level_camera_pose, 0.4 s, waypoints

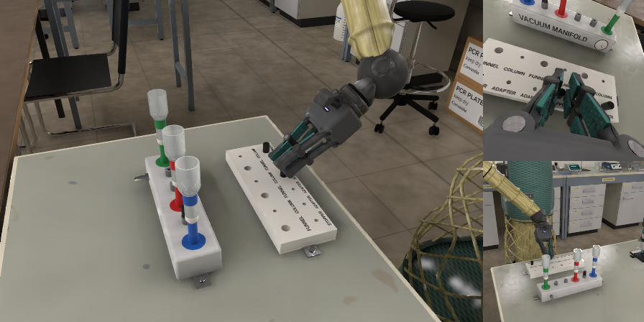R 86 440 638, -72 64 -25, -33 -1 94, 12. Camera 497, 0 57 82, 100 -1 0
R521610410428564475467499594012

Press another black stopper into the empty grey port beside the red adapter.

R521606409428565475466499594000
